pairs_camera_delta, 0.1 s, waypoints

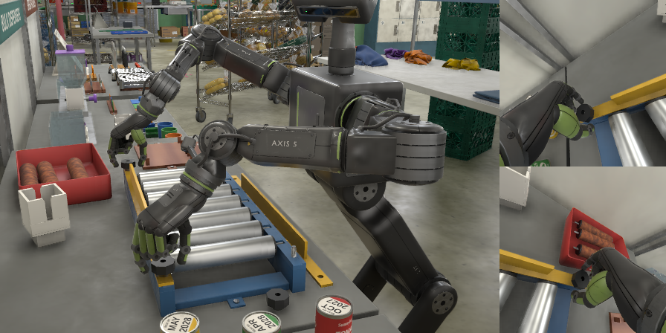R -319 -11 1380, 0 94 33, -100 2 -5, 32, tips 15 15 124, 15 79 126, 6 43 74, -10 41 66, -21 39 59. L -145 158 877, -1 95 32, 88 -15 46, 32, tips 15 -15 125, 14 -79 125, 7 -44 74, -10 -40 66, -21 -39 59. Base. Camera 1457, 0 -95 -32

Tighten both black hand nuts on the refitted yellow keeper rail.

R: position x=+0 y=+0 z=+0 rotation rx=+0.0 ry=+0.3 rz=+0.1 grip=-1 thumb thumb_x=+1 thumb_y=-1 thumb_z=+0 index index_x=+0 index_y=+0 index_z=+0 middle middle_x=+0 middle_y=+0 middle_z=-1 ring ring_x=+0 ring_y=+0 ring_z=+0 little little_x=+0 little_y=+0 little_z=+0 | L: position x=+0 y=+0 z=+0 rotation rx=+0.0 ry=+0.1 rz=-0.1 grip=+1 thumb thumb_x=+0 thumb_y=+1 thumb_z=+0 index index_x=+0 index_y=-1 index_z=+0 middle middle_x=+0 middle_y=+0 middle_z=+0 ring ring_x=+0 ring_y=+0 ring_z=+0 little little_x=+0 little_y=+0 little_z=-1 | base forward=+0 left=+0 turn_left=+0.0
